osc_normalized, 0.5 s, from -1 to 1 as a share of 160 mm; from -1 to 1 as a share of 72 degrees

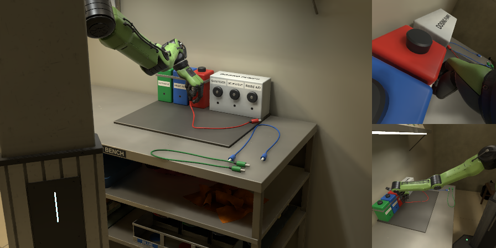R 472 -597 59, 18 1 -98, -75 -65 -14, 7, tips 14 37 123, 25 61 127, 6 57 127, -10 43 55. Base. Camera -1329 17 654, 89 -29 -35, -31 -95 0

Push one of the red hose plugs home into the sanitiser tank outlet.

[0.005, 0.006, -0.001, 0.001, -0.002, 0.001, 1.00, 0.000, 0.000, 0.000, 0.000, 0.000, 0.000, 0.000, 0.000, 0.000, 0.000, 0.000, 0.000, 0.001, 0.000, 0.001]
